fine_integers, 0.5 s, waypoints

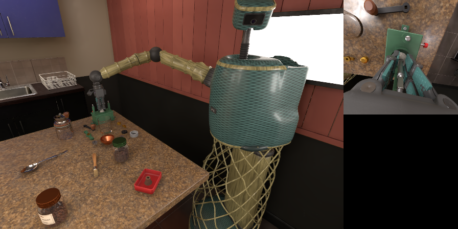R 827 -555 113, 0 1 -100, 29 -96 0, 18. Base. Camera 730 838 637, -29 -86 -41, -95 32 0
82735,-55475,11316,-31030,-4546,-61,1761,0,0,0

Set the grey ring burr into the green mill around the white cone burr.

82815,-55495,12320,-31029,-4555,-68,3080,1,0,5
